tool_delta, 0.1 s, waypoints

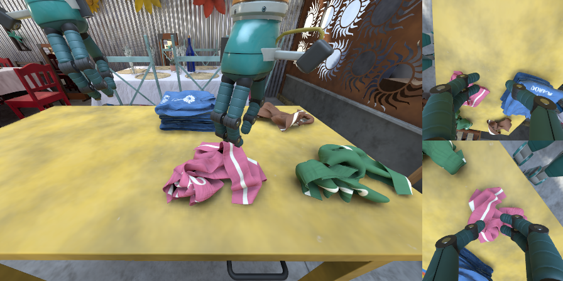R 50 127 211, -1 100 0, -66 -1 -75, 26, tips 0 -22 146, 12 21 146, -12 21 147. L -215 72 298, 17 98 5, -28 0 96, 45, tips 0 31 146, 12 -30 147, -12 -30 146. Base. Head 0 35. Camera 1059, 0 57 82, 100 0 0

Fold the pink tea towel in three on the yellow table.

R513515520500500534501t500500500i500500500m500500500 L502490498503497511500t500500500i500500500m500500500 B500500500 E499499
